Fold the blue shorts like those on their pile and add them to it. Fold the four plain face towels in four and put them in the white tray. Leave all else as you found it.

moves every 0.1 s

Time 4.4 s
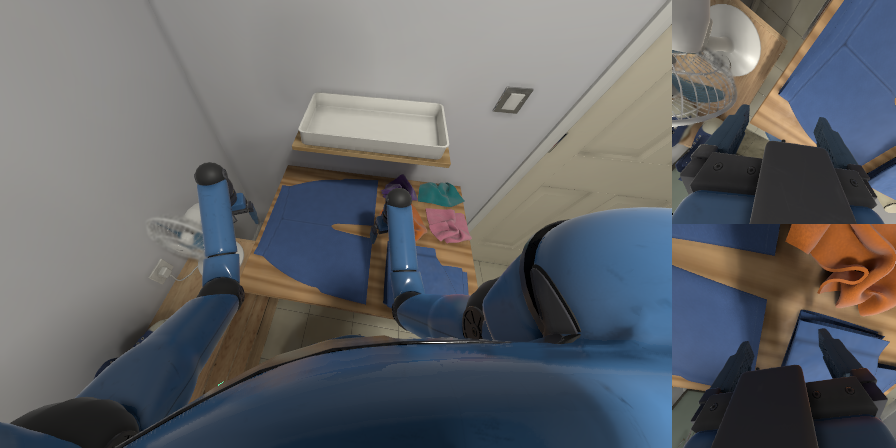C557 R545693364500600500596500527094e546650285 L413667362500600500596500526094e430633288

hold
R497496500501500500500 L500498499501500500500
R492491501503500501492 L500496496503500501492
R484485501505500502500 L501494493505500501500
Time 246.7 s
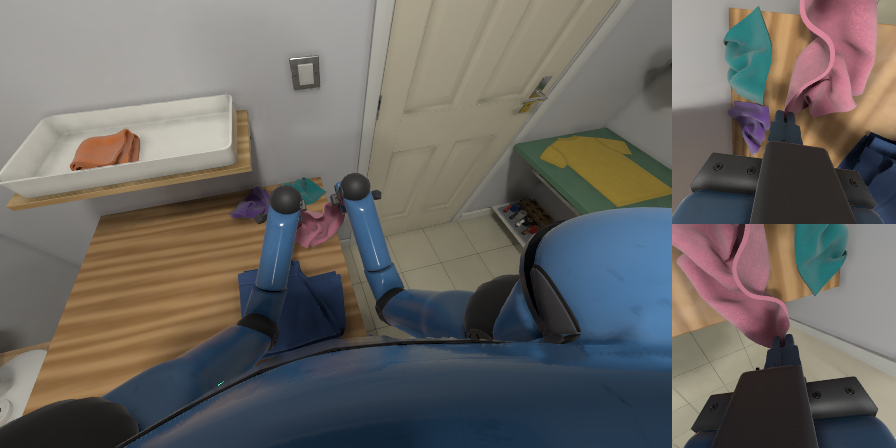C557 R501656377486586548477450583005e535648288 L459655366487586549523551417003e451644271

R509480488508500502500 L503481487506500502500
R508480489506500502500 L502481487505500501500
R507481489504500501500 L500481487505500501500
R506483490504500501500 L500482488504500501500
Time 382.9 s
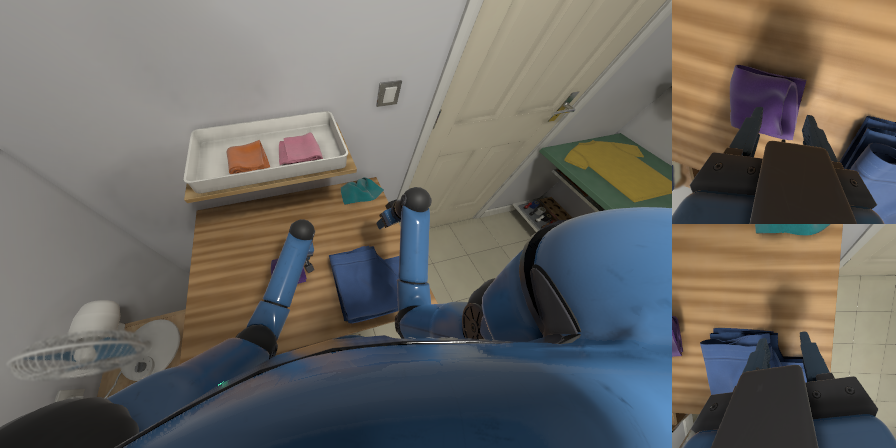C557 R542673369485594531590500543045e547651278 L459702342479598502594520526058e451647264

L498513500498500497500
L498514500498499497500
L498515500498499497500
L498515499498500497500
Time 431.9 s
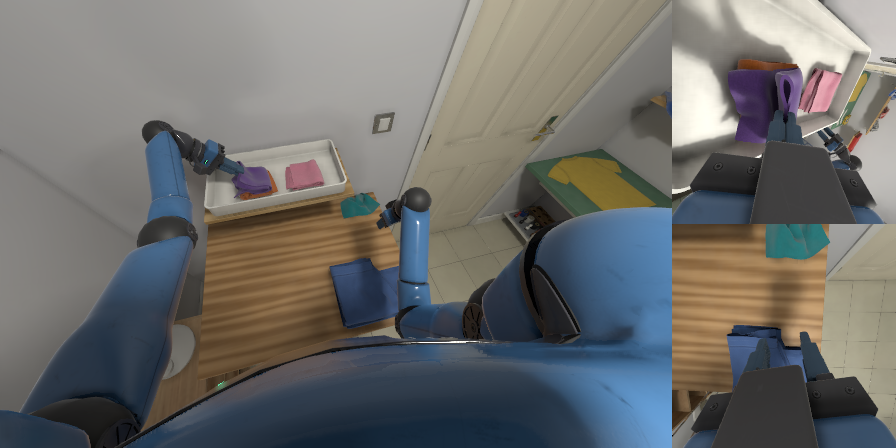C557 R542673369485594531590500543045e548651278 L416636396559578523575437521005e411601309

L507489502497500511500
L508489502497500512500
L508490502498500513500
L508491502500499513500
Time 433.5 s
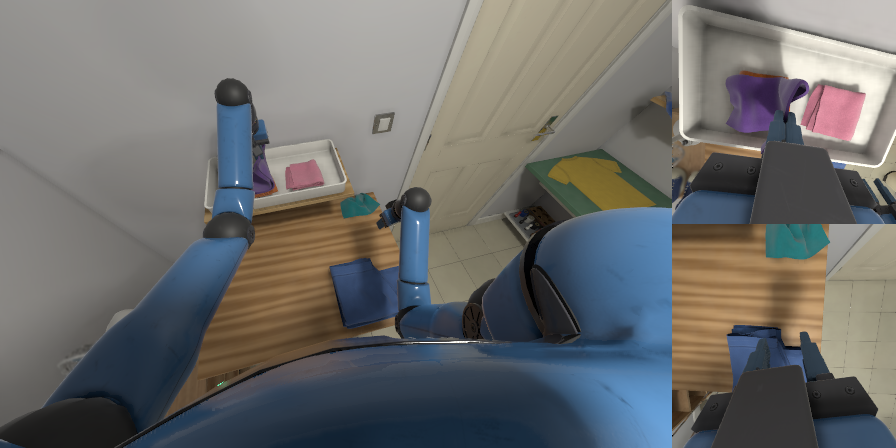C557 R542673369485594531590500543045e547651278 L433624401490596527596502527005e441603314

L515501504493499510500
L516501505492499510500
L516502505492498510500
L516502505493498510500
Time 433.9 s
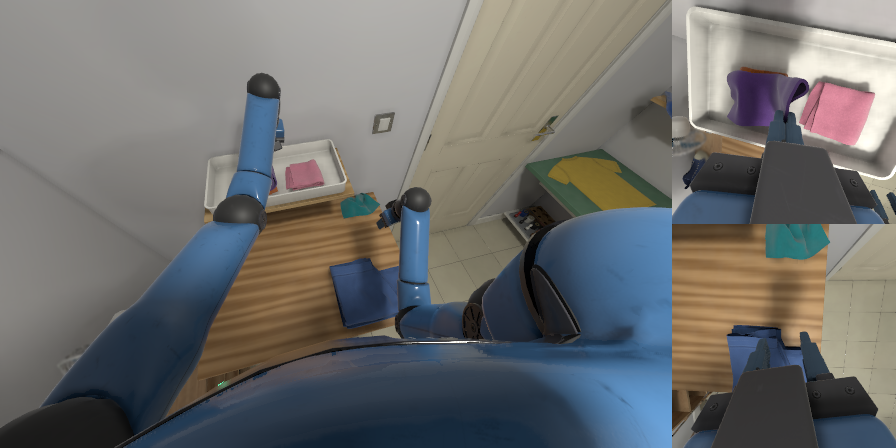C557 R542673368485594531590500543045e547651278 L440625404475596515594520528005e449592319

L516502504493499510500
L515501503496499510500
L514501503500499509500
L513503503503499508500
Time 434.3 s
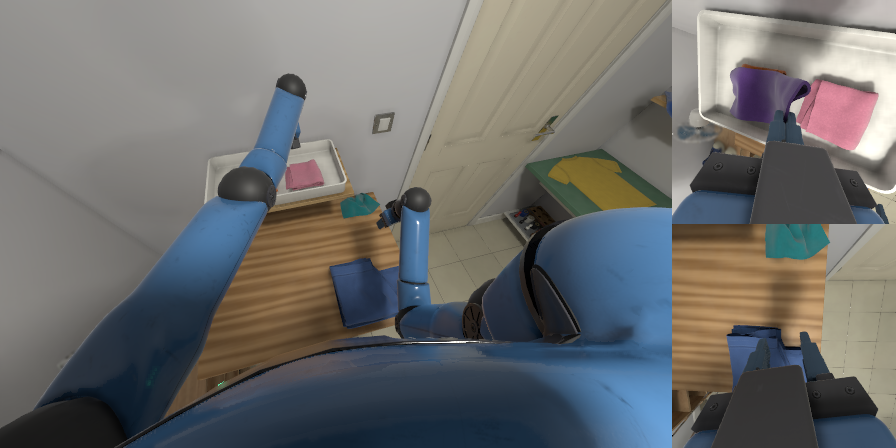C557 R542673368485594531590500543045e547651278 L447626405461592508589535528005e457578322

L511503502505499507500
L509503501505500505500
L507503501504500505500
L505502501503500504500
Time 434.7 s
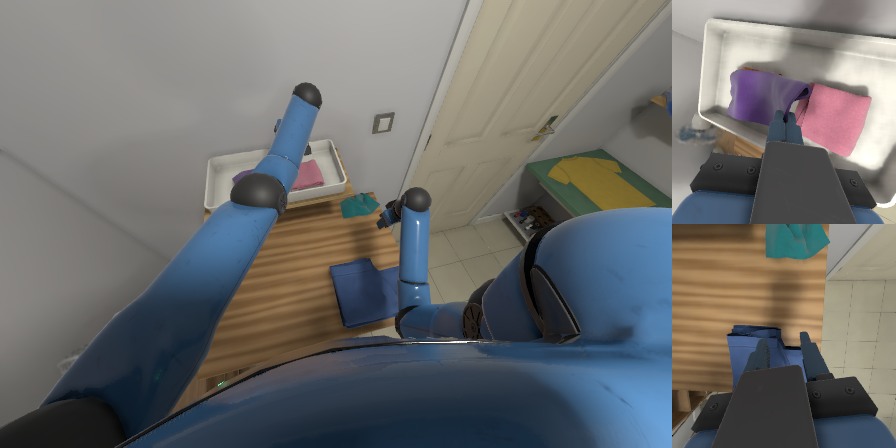C557 R542673369485594531590500543045e547651278 L451628407453587514586541531005e462581320

L504501501503500503500
hold
hold
L500500499
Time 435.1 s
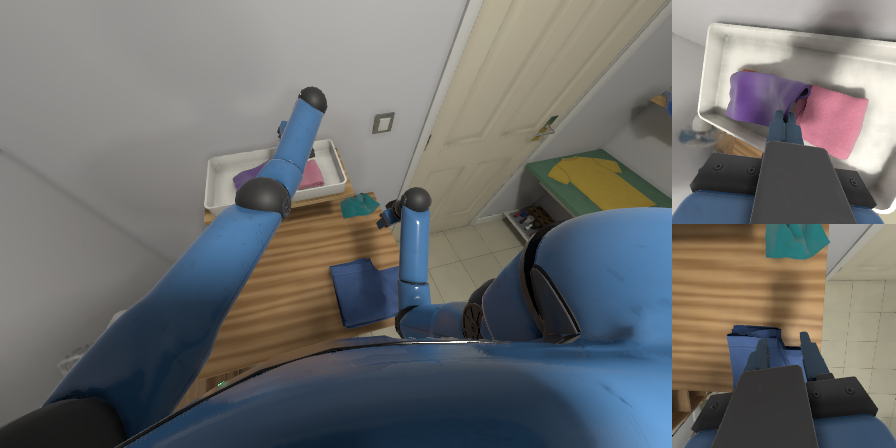C557 R542673369485594531590500543045e547651278 L452628407451585517585542532005e463583319

hold
hold
L504500500500500499500
L508500502500501498500
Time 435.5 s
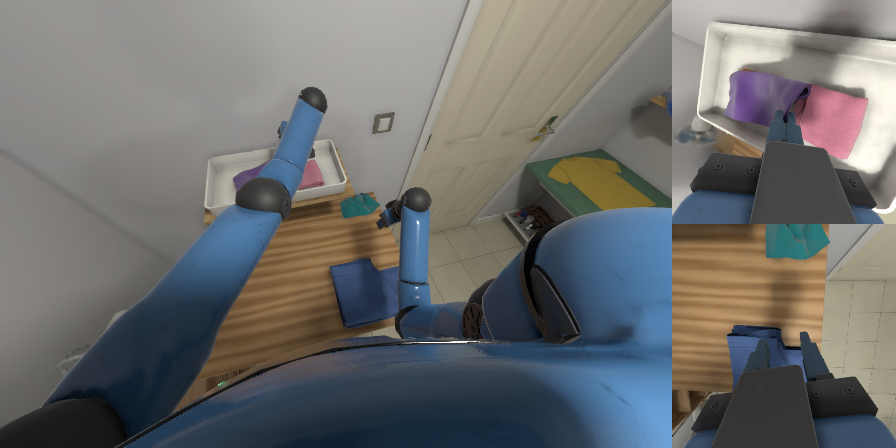C557 R542673369485594531590500543045e548651278 L453628407451586516585542532005e463583319

L511500503500502498500
L512500503501503497500
L511500502501503497500
L508500502500502498500
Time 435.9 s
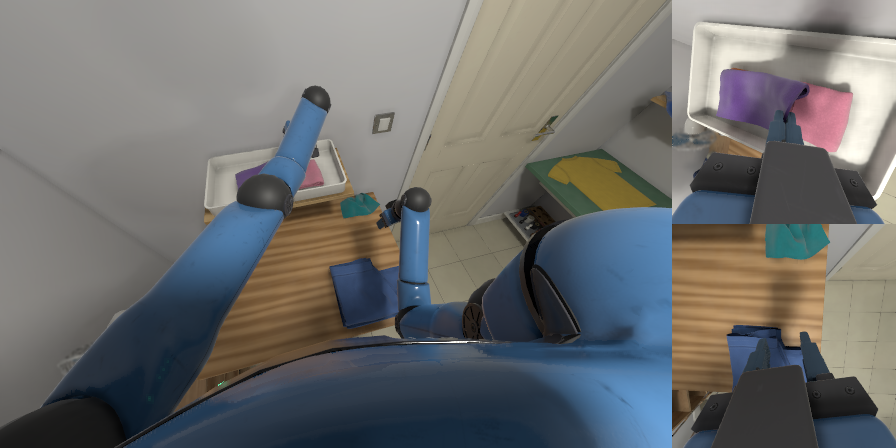C557 R542673368485594531590500543045e547651278 L457629408456588519588538529005e464581320

L505499501500501498500
hold
L500500500
hold
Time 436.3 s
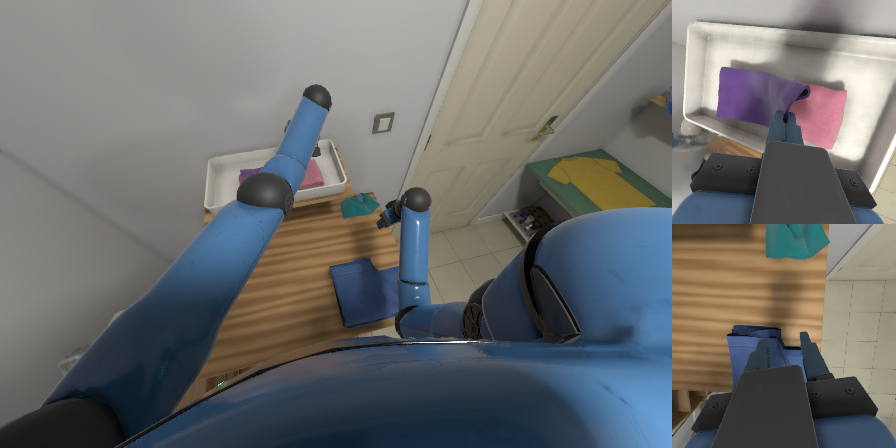C557 R542673368485594531590500543045e548651278 L459629409457588519589536529005e465580320

hold
L498498499500500499500
L495497499499500498500
L493497498498500497500
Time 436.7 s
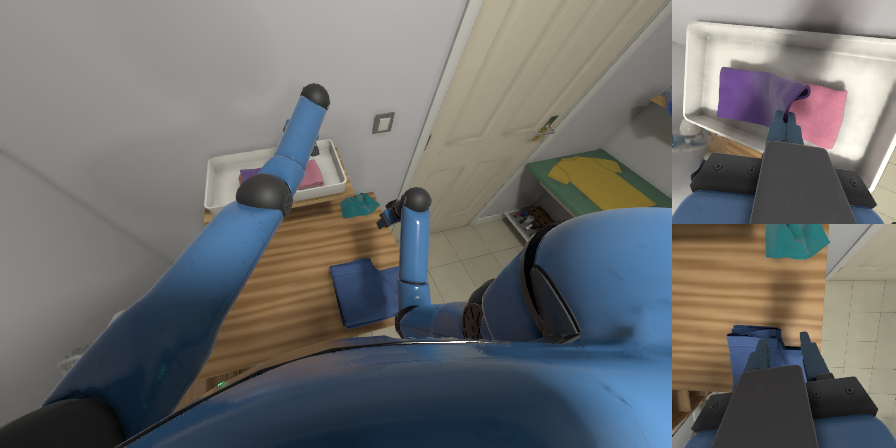C557 R542673369485594531590500543045e547651278 L458628409459589519589535528005e463581320

L491495497498500496500
L489495497498500495500
L488494497498500493500
L486493497497500492500
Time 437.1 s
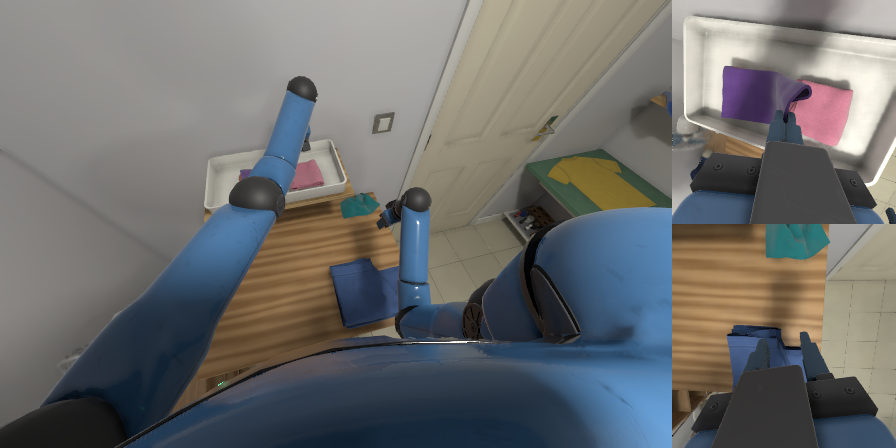C557 R542673368485594531590500543045e547651278 L453626407466593516592529528005e459583320

L485493496496500492500
L484494495496500491500
L484497494497500490500
L484500495500500489500
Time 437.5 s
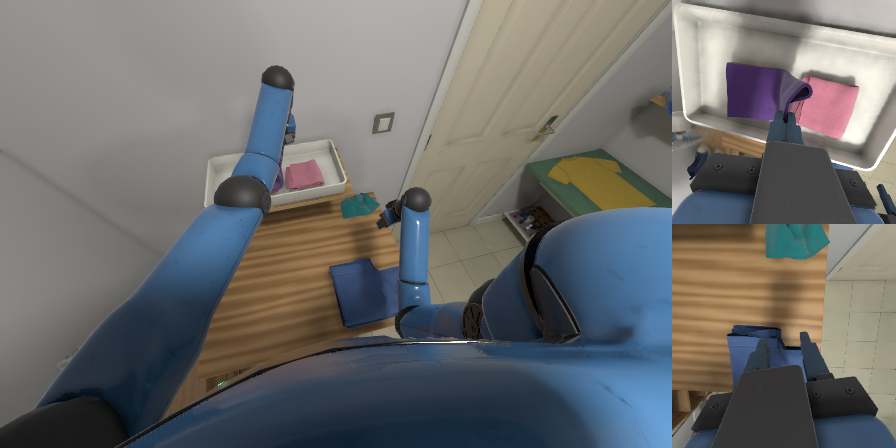C557 R542673368485594531590500543045e547651278 L447624405479597511595518526005e451584321

L485500495503500490500
L485500495504501490500
L486500496504501490500
L486501496503500490500
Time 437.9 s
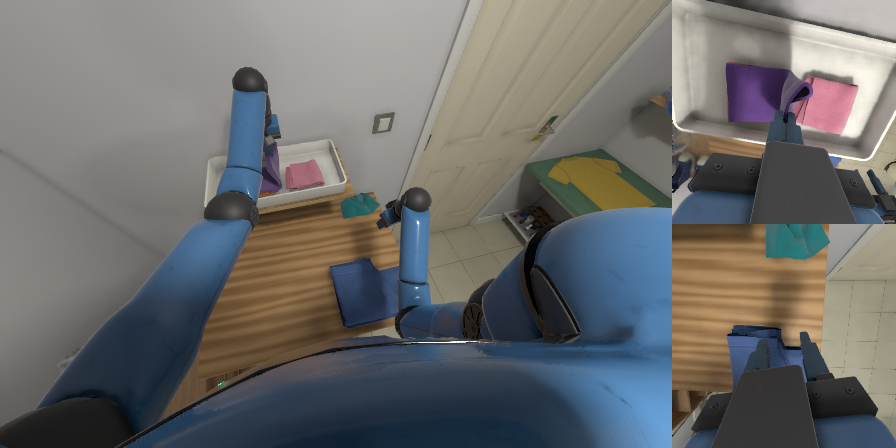C557 R542673368485594531590500543045e548651278 L440624403494598517597502526004e443593319

L487501496503500490500
L487501496504501490500
L487501496504501490500
L487501496504501490500
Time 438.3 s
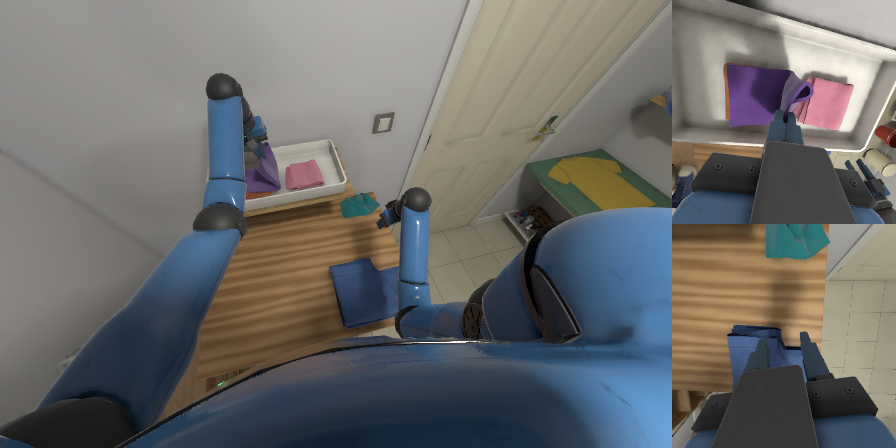C557 R542673368485594531590500543045e547651278 L434624402509597522596486525004e436599316

L487501496504500490500
L487501496502500490500
L488502496500501489500
L489503497500501489500
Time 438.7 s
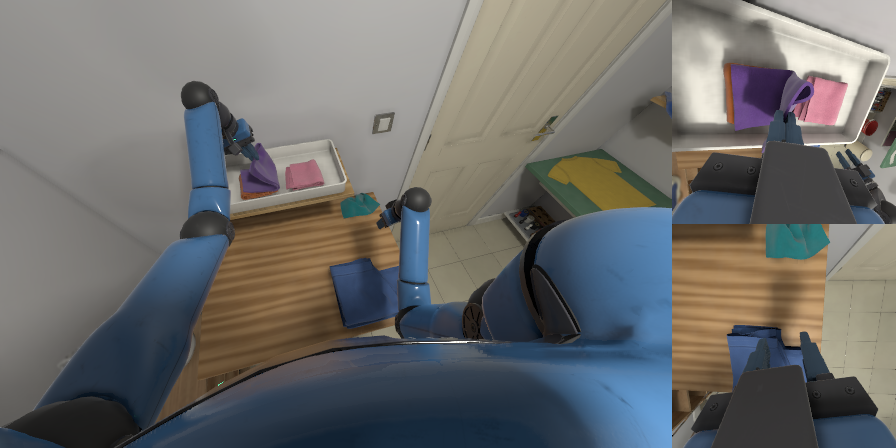C557 R542673369485594531590500543045e548651278 L429625400524594525593470523004e428602313

L489504497500501489500
L489506496499501489500
L489507497499501489500
L488507497499501489500
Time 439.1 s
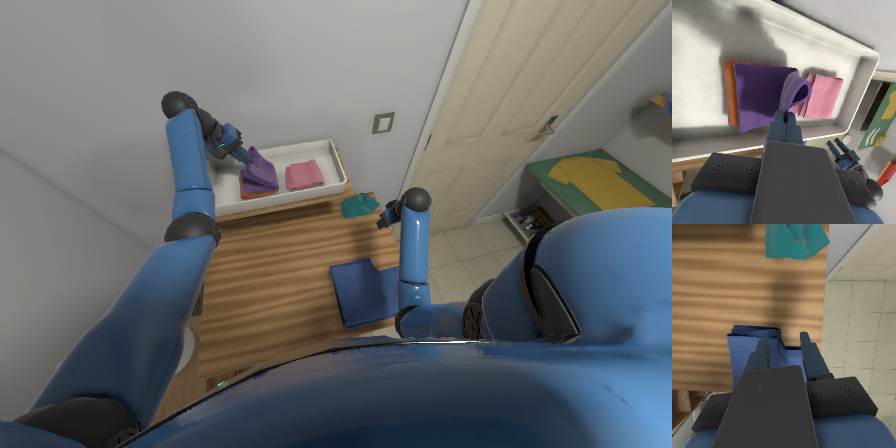C557 R542673368485594531590500543045e548651278 L424628399539589524587456522004e421602312

L488508496499501489500
L489509496499501490500
L489510496500500490500
L489510497501500490500
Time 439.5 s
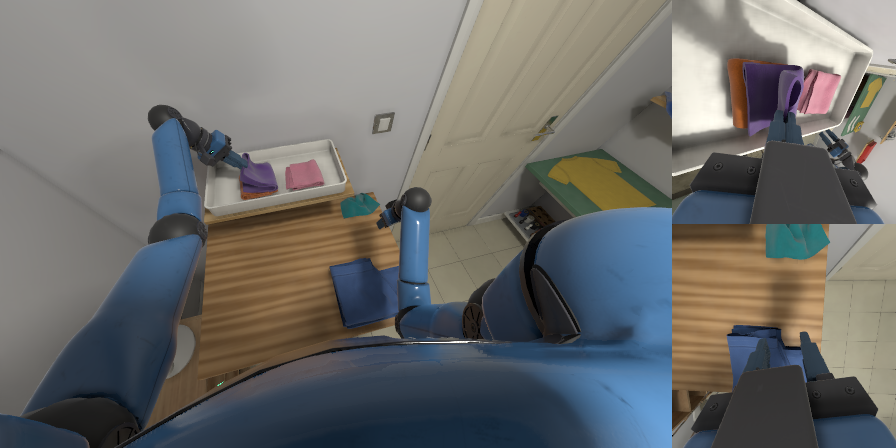C557 R542673368485594531590500543045e548651278 L419632397553582523579443522004e415601310

L489511497501501490500
L490512497501501492500
L491513497501500493500
L493512497502500494500
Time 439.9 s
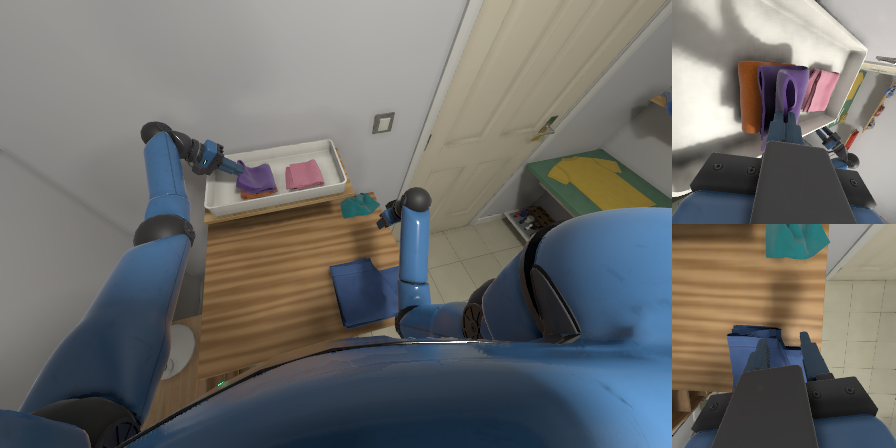C557 R542673369485594531590500543045e548651278 L414638396563574523571433520004e409599309

L494510497502500495500
L496508498501500496500
L497505499500500497500
L498503499
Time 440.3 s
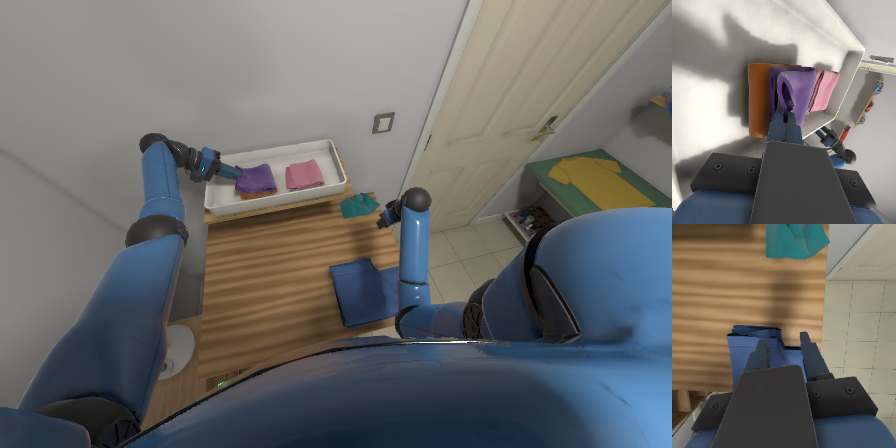C557 R542673369485594531590500543045e548651278 L412641395568569524567428519004e407598309

hold
hold
hold
hold
L501498500
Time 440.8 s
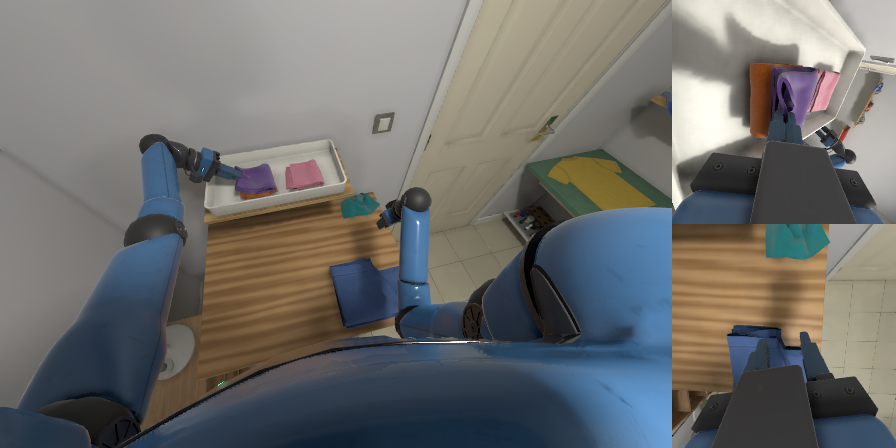C557 R542673369485594531590500543045e547651278 L412642395568569524567428519004e407598309

L502498500
L503497500500500501500
L504496501500500502500
L506495501500500502500
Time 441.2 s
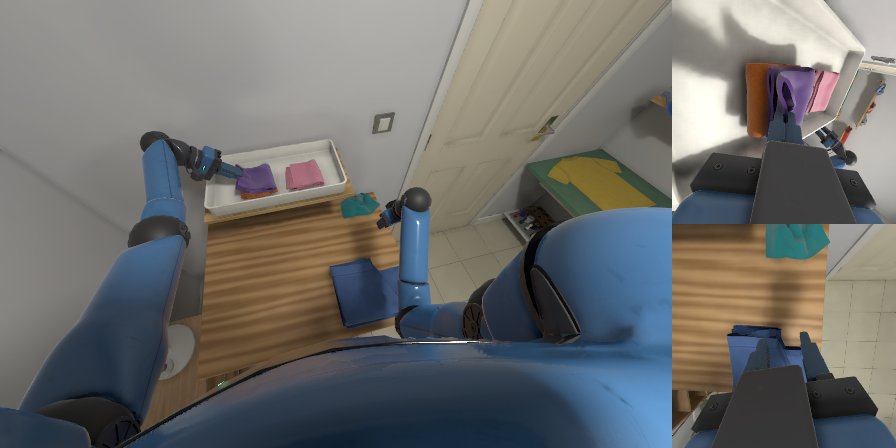C557 R542673369485594531590500543045e548651278 L413640395566571525568430519004e408599308

L507494501499500502500
L507494501499500503500
L507493502500500504500
L508493501500499504500
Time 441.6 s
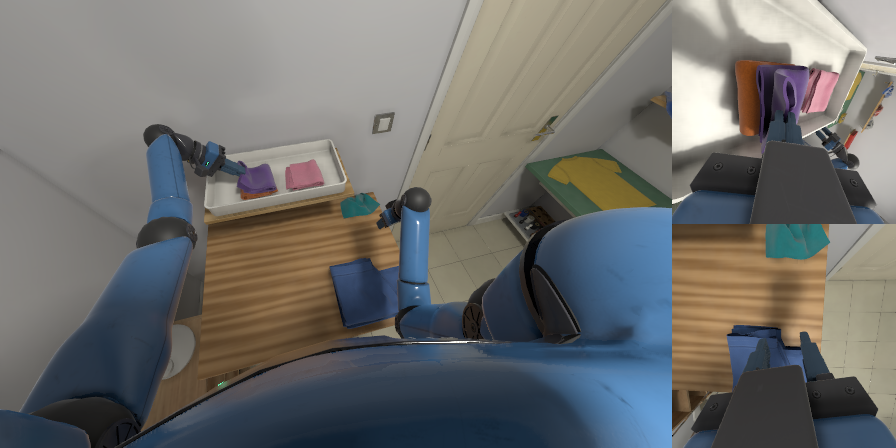C557 R542673368485594531590500543045e548651278 L416637396562574524572433520004e410601309

L508492502499499504500
L508493502499500504500
L508492502499500504500
L509492502499500504500
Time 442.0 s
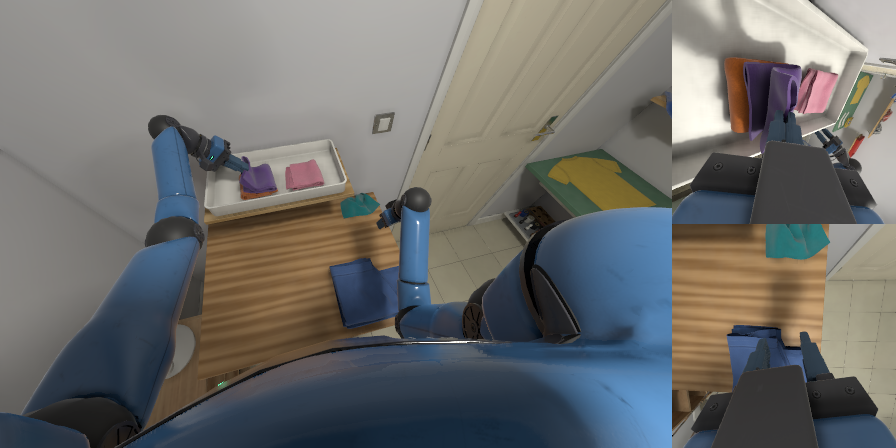C557 R542673369485594531590500543045e548651278 L420634397557579523576438521004e414602310

L509492502499500504500
L507494502499500504500
L505496501499500504500
L502498500500500501500
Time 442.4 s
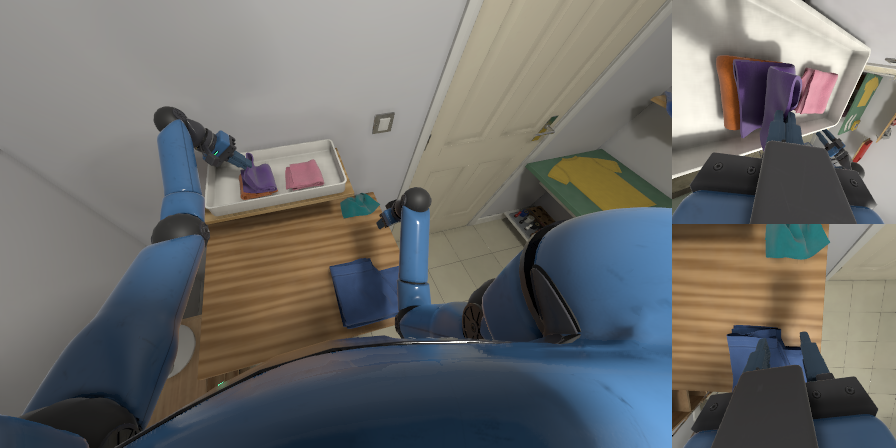C557 R542673369485594531590500543045e547651278 L423632398553582522579443522004e416601311

L499501499501500497500
L495506498501500495500
L493509498501500495500
L493510498501500495500
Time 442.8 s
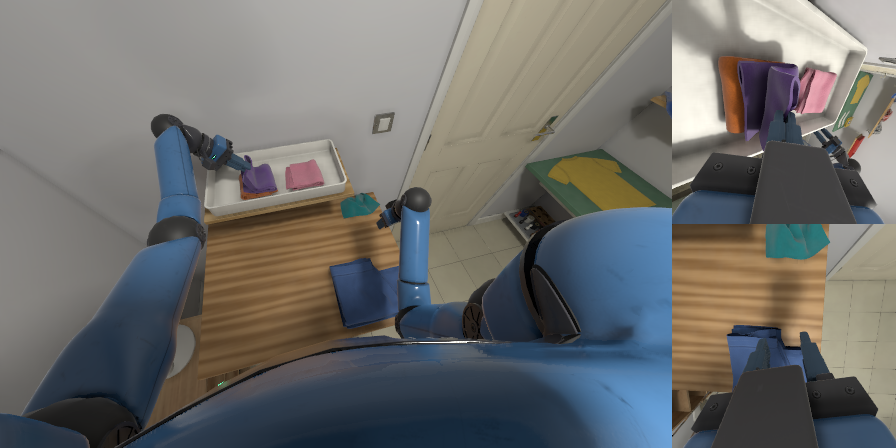C557 R542673369485594531590500543045e548651278 L421635397559578524575437521004e415602310

L493510498501500495500
L494509498501500495500
L495508498501500495500
L496508498501501496500
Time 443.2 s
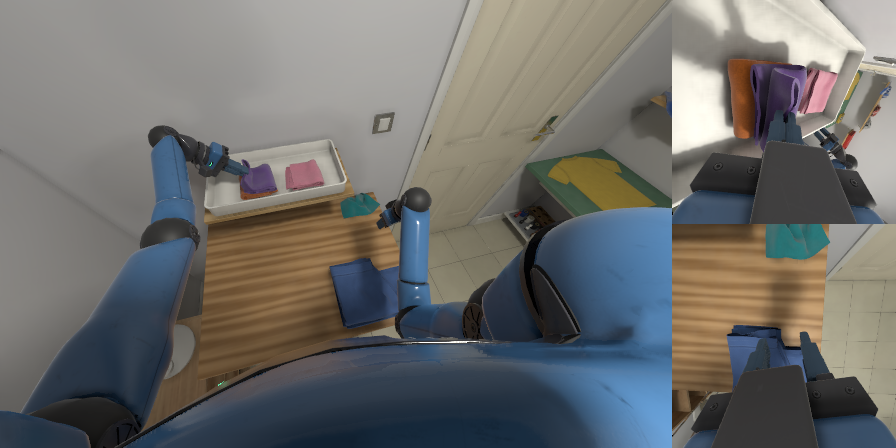C557 R542673369485594531590500543045e547651278 L418639396564573524570431520004e412602309

L496507499501501496500
L497506499
L497505499500500498500
L498504499500500498500
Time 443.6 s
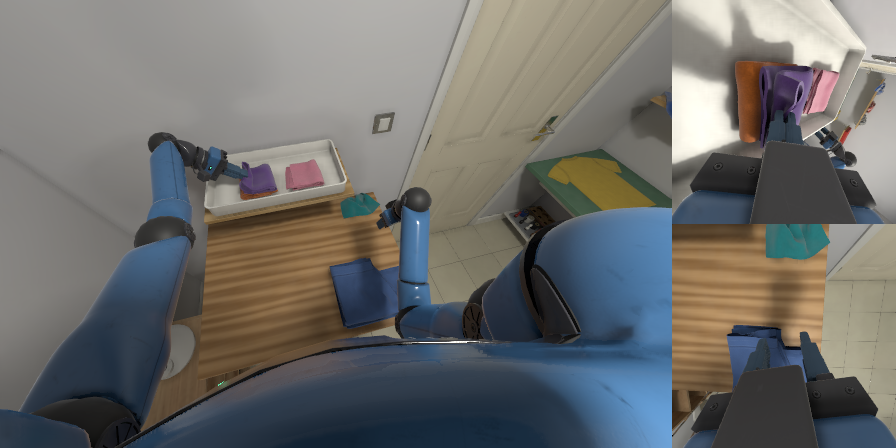C557 R542673369485594531590500543045e548651278 L417642396567570524567429519004e410600309

L499502500
L499501500500500499500
hold
hold
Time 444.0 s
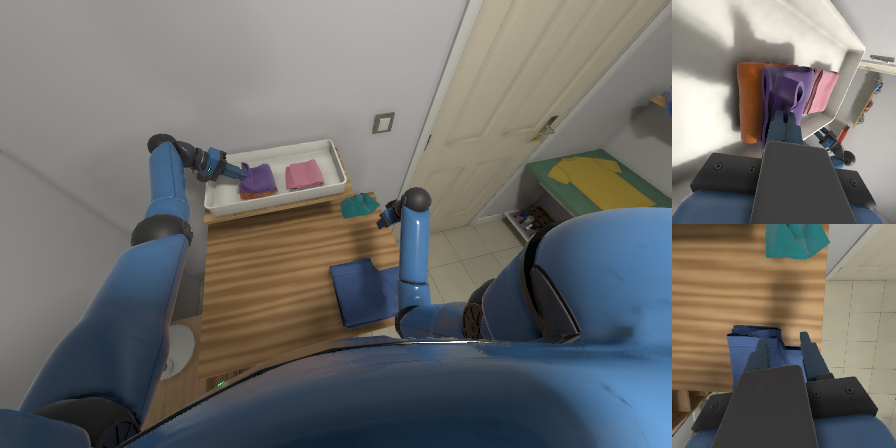C557 R542673369485594531590500543045e547651278 L417642396568569524567428519004e409599309

hold
L502497500500500501500
L503494500500500503500
L503490500499500505500
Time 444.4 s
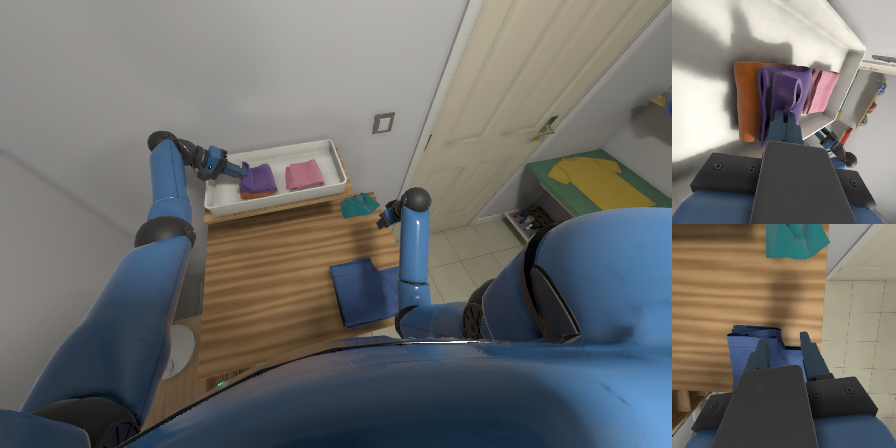C557 R542673368485594531590500543045e548651278 L417641396566572524569430519004e410600309

L504487501498500507500
L506484502498500509500
L508483502498500510500
L508483502498500511500
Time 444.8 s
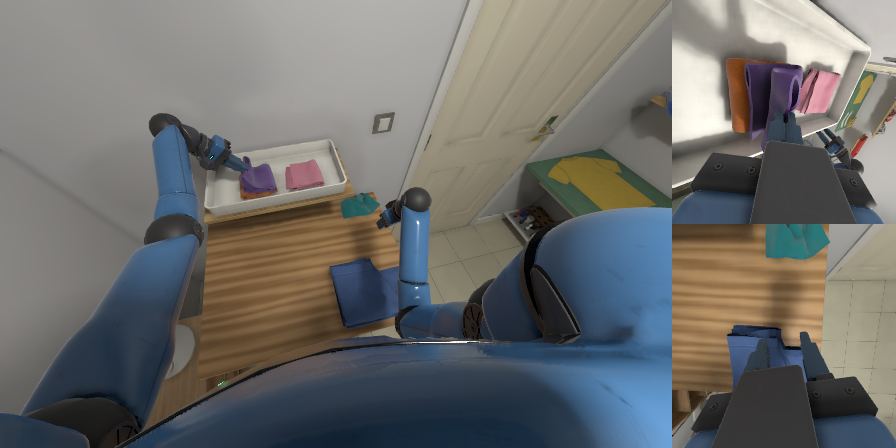C557 R542673369485594531590500543045e548651278 L420634397555581522578441521004e414601310

L509484502498499512500
L510485503499499513500
L510488503501499513500
L511488503503499512500
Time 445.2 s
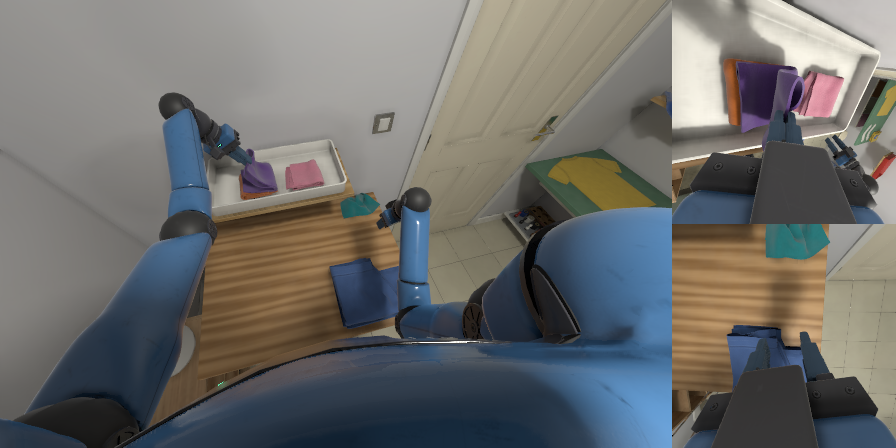C557 R542673368485594531590500543045e547651278 L424628399538590523587457523004e420601312

L512489503503498512500
L512489503503498513500
L513491502503499512500
L513492503503499512500
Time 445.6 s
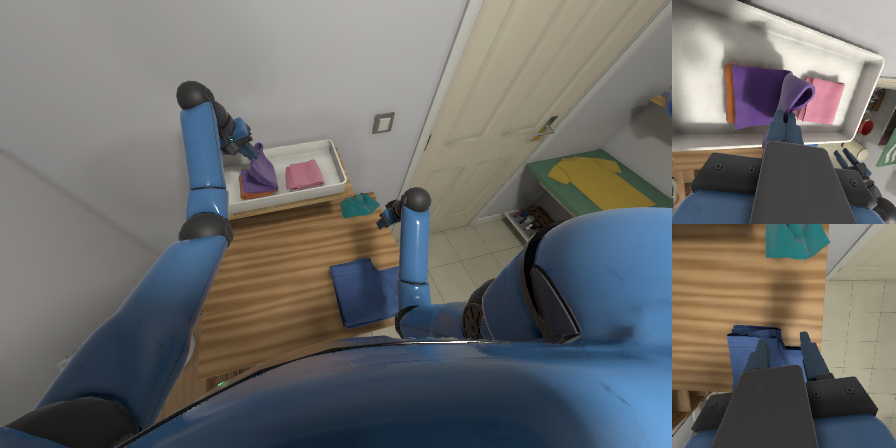C557 R542673369485594531590500543045e547651278 L429623400521594528593472523004e428603313

L513493503503499513500
L513494504503499513500
L514496504503499512500
L514498503499499511500
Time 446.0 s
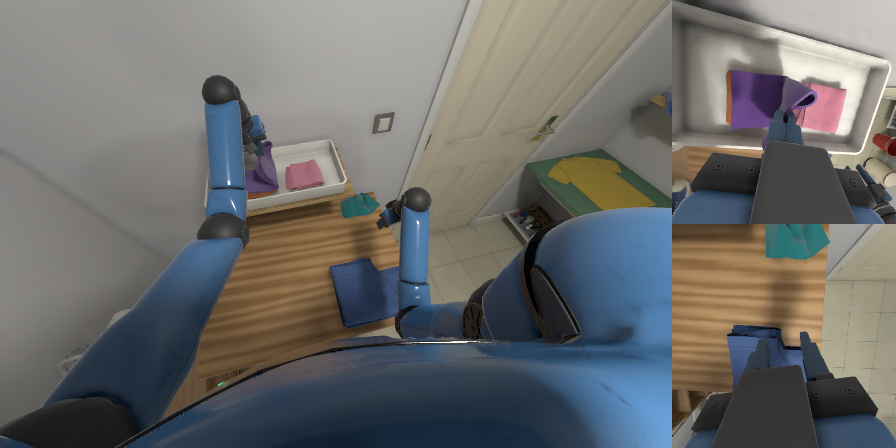C557 R542673369485594531590500543045e547651278 L435621402503595531596489524004e437604313

L515501503494499510500
L515502504492499510500
L515503504491499510500
L515504504492499509500
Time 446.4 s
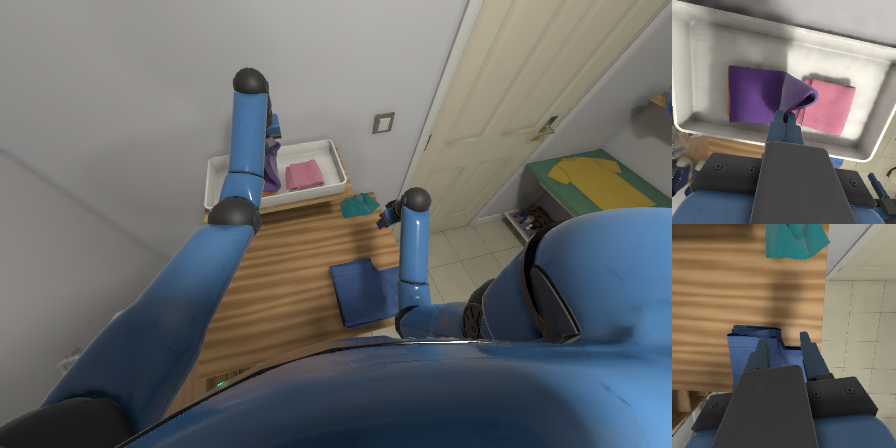C557 R542673368485594531590500543045e547651278 L442623404488598519596506526004e445596318

L515504503493499508500
L513504503494499507500
L510503503495499506500
L507503501496499504500
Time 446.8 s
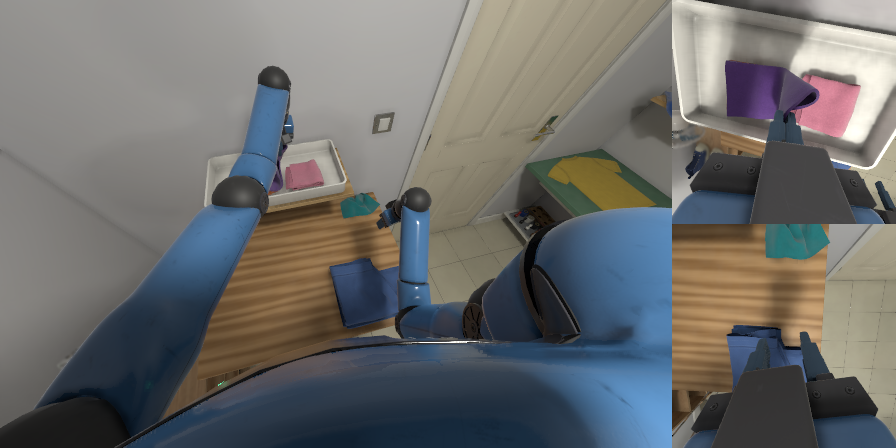C557 R542673369485594531590500543045e547651278 L447625405479597510595518526004e451584321

L505502501497500502500
L502501500
L498500499500500498500
L495500498501500496500
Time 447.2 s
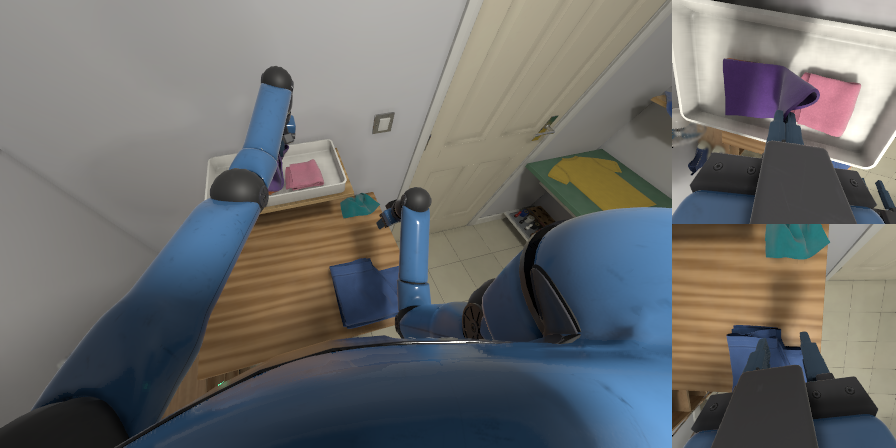C557 R542673368485594531590500543045e547651278 L447625405480598508595518526004e452580322

L493500498501500495500
L492501498501500494500
L491500498501500493500
L490500497501500492500
